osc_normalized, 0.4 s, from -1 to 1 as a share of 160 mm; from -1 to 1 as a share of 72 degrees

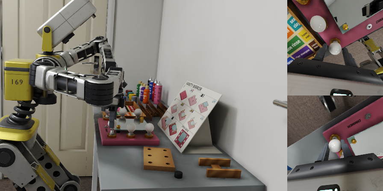R 326 -166 87, 0 0 -100, 27 96 0, 37. L 323 98 91, 0 0 -100, -71 -70 0, 52. Base. Camera 205 -1303 430, 21 96 -18, 98 -19 8

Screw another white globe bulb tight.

[0.001, 0.000, -0.038, 0.000, 0.000, 0.000, 0.37, 0.001, 0.000, -0.046, 0.000, 0.000, 0.000, 0.06, 0.000, 0.000, 0.000]
